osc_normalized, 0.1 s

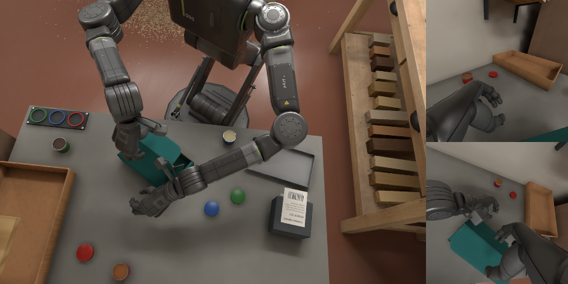R 512 112 218, -46 -1 -89, 88 3 -46, 60, tips 15 9 125, 24 84 126, 6 84 125, -10 40 66, -22 39 60. L 640 156 69, 6 -64 -77, -100 -3 -5, 20, tips 15 -29 124, 24 -64 125, 6 -64 125, -10 -40 66, -22 -39 60. Base. Camera 686 425 1009, -34 -18 -92, -56 82 4

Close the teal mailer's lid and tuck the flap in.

[-0.001, 0.013, -0.017, -0.009, 0.043, -0.028, -0.26, 0.000, 0.000, 0.000, 0.000, 0.000, 0.000, 0.000, 0.000, 0.000, 0.000, 0.000, 0.000, 0.000, 0.000, 0.000, -0.024, -0.029, -0.012, 0.000, 0.000, -0.042, 0.59, 0.000, 0.000, 0.000, 0.000, 0.000, 0.000, 0.000, 0.000, 0.000, 0.000, 0.000, 0.000, 0.000, 0.000, 0.000, 0.000, 0.000, 0.000]
